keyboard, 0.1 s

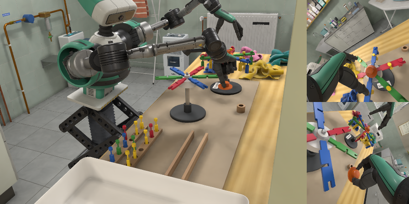R 246 455 1062, 22 97 -9, 38 0 92, 15, tips 15 25 124, 16 66 125, 6 45 63, -10 42 56, -22 41 51. L 324 374 1401, 0 100 -1, -97 0 25, 96, tips 15 12 123, 21 -106 124, 4 -106 125, -13 -107 122, -28 -104 102. Base. Camera 640, -3 44 90, 100 7 0

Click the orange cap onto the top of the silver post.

R> a15 r15 w8 e2 x15
